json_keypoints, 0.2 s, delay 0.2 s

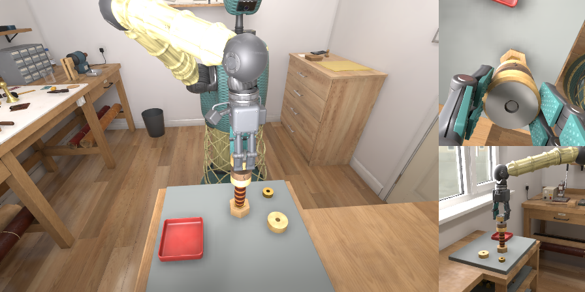R 788 -143 232, 2 1 -100, -100 3 -2, 51. Camera 1195 -246 549, -82 9 -56, 13 99 -2
{"arm": {"points": [785.9, -144.5, 352.0, 823.3, -144.0, 232.6, 752.6, -142.0, 231.4]}}

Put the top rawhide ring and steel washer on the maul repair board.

{"arm": {"points": [776.7, -159.4, 402.8, 809.5, -158.9, 283.4, 748.5, -157.3, 282.2]}}
